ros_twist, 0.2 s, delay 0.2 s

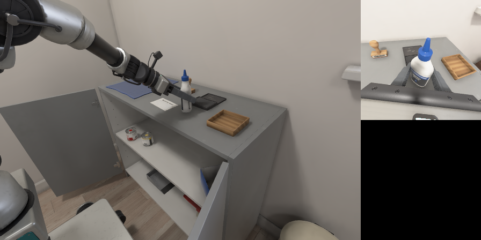R 687 -45 432, 75 -32 -58, -39 -92 0, 60. Camera 199 -533 730, 57 65 -51, 72 -69 -7

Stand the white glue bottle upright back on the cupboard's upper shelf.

twist: {linear: {x: -0.082, y: 0.010, z: 0.030}, angular: {x: 0.00, y: 0.00, z: -0.06}}
gripper: {position: 0.056}
